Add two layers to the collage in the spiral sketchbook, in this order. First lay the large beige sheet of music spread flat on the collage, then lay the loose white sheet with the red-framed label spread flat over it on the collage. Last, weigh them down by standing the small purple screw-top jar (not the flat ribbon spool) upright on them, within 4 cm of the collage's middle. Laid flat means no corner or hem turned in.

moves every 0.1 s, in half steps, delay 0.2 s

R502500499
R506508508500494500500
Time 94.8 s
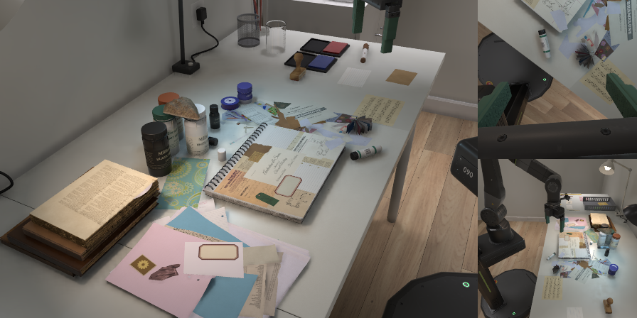C535 R566594490500600500471500596110e619478440

R514524525500486500500
R525540545500478500500
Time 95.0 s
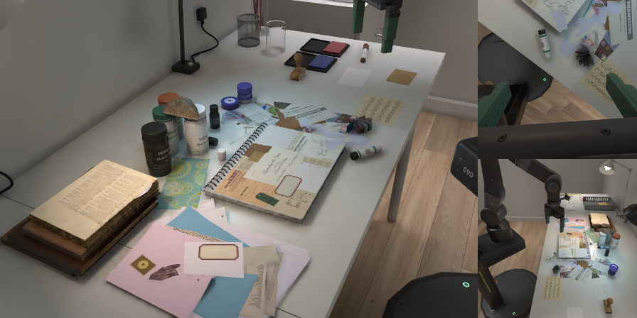C535 R566594491500600500470500595110e619478440

R533554562500470500500
R539562570500466500500
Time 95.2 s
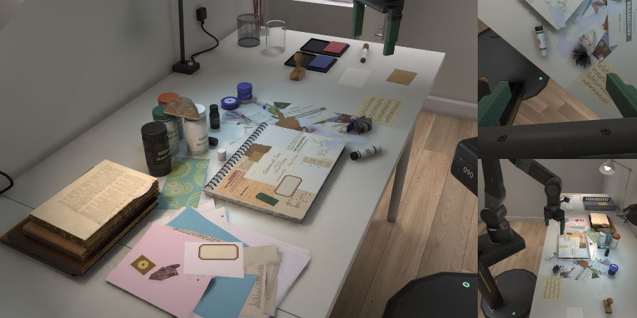C535 R568597494500600500464500593110e617479442

R541566574503464501500
R541566574503462501500
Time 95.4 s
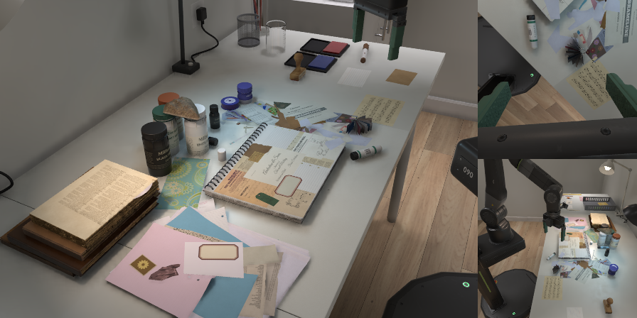C535 R571604502500600499453501588110e614481447

R541566574502462499500
R541568574502464499500
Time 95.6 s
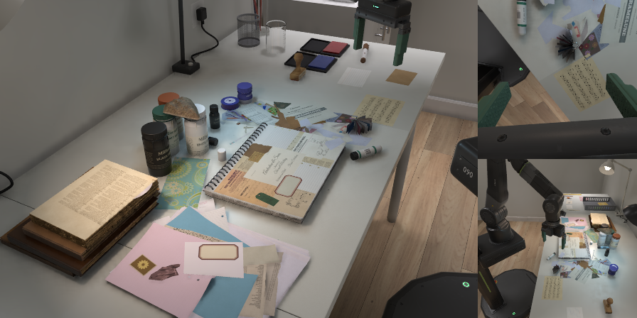C535 R576611510500600500441500581110e610483455

R540568572502464499500
R536572567501464502500
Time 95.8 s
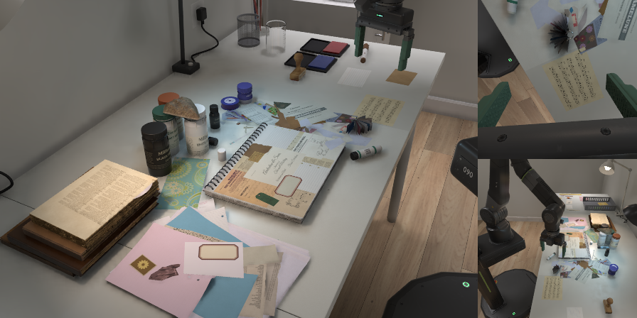C535 R580618518500600499430500572110e607487463

R532578560501464502500
R526584547502472499500
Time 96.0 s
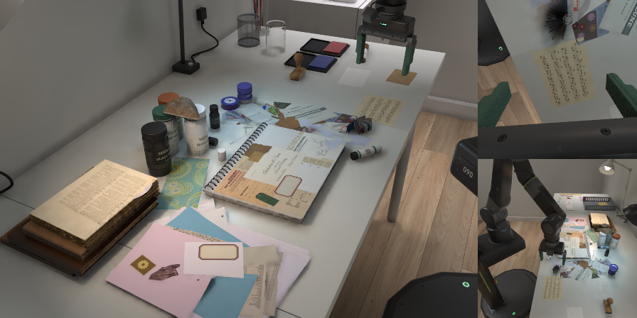C535 R584626526500600499421501562110e604491472

R519588535502484499500
R512582521502494499500
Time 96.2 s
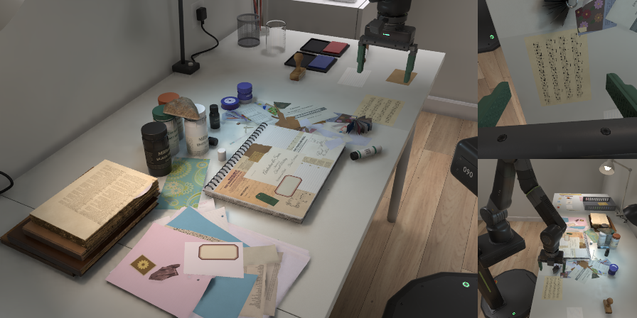C535 R588635532500600499414500551110e602497481

R506566508
R502538499
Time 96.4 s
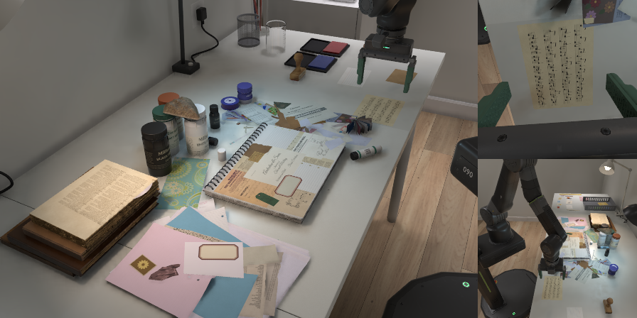C535 R589645535500600499412500547110e599504489

R501514497
hold
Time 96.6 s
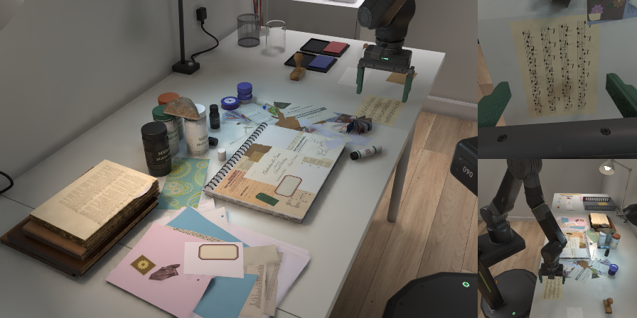C535 R590651536500600499412500547110e597509494

hold
hold
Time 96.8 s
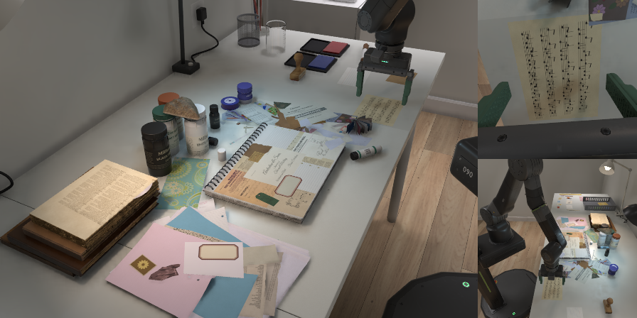C535 R590652536500600500412500547110e596510495

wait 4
R501510502
R500524504500498500500
R500532504
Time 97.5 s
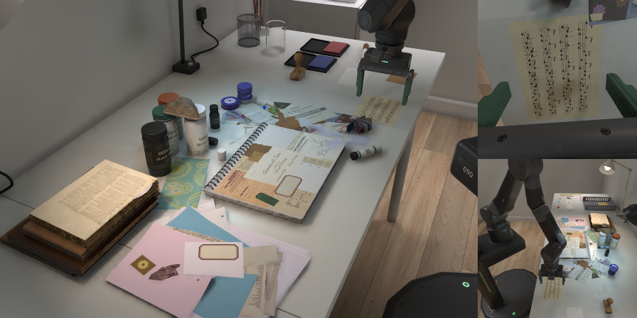C535 R590652536500600500412500547110e596510495

R499530503
R500516500
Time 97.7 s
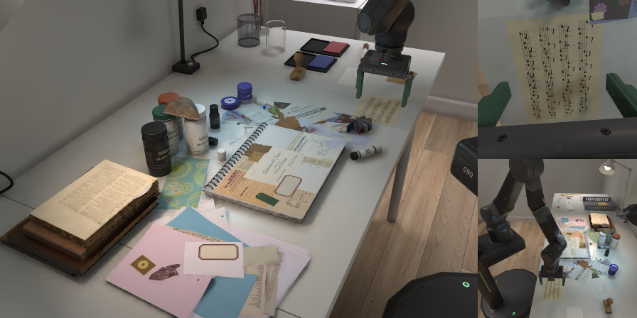C535 R590655537500600500411500546110e596512497

hold
hold
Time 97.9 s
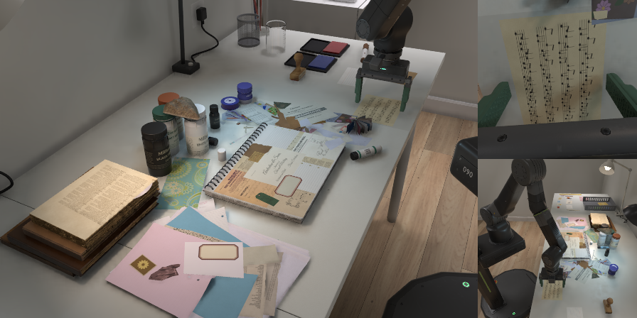C535 R590658537500600500411500546110e594515499

hold
hold
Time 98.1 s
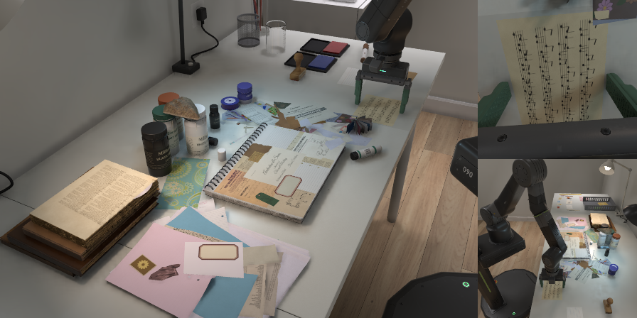C535 R590659537500600500411500546110e594516499

R499502498
R499504498
R500504500
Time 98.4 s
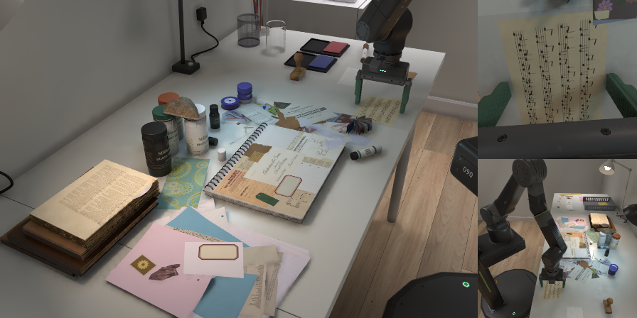C535 R590659537500600500411500546110e594516499

R500504500
R501504497
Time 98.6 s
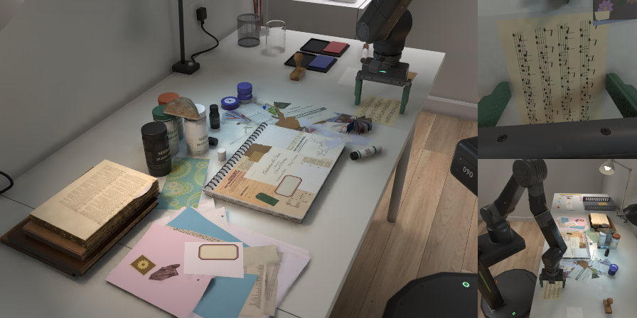C535 R590659537500600500411500546110e594516500

R501506497
hold
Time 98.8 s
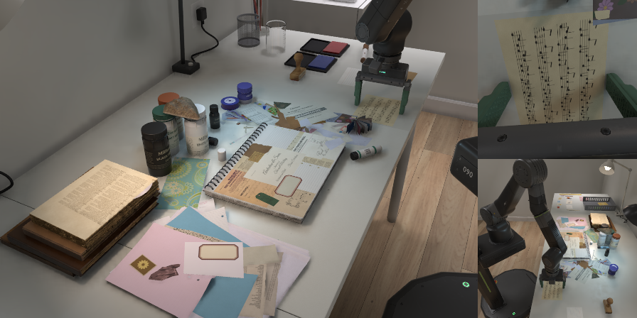C535 R590660537500600500411500546110e594516500

R499498498
hold
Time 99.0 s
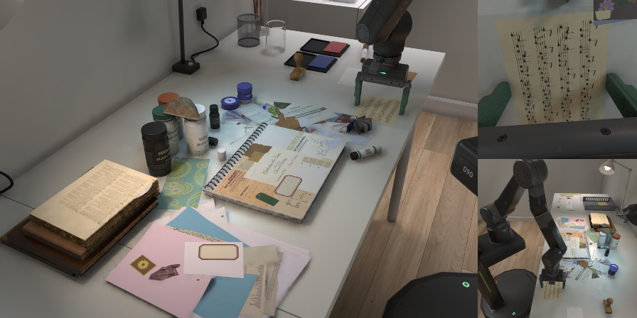C535 R590660537500600500411500546110e594517500

hold
R502500499
hold
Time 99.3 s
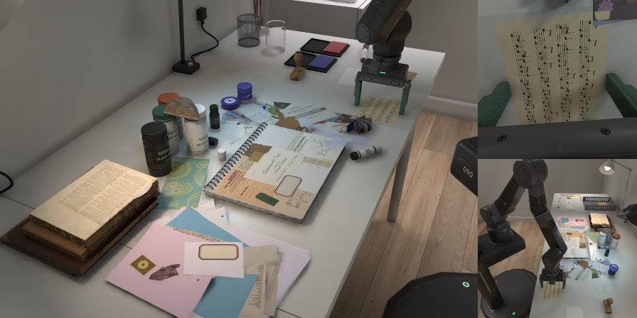C535 R590660537500600500411500546110e594517500

hold
R501500497
R501502497500500500490
R501502497500500500490
R499502498500500500490
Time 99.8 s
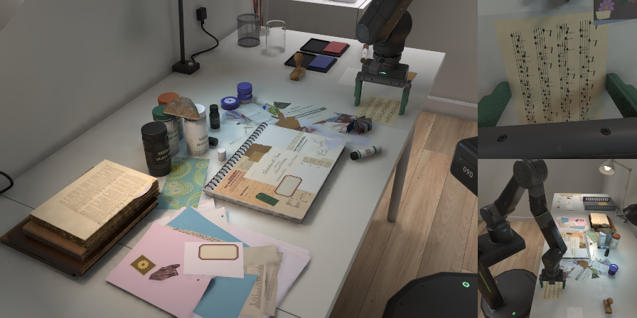C535 R590660537500600500411500546110e594517500

hold
R501502497500500500490
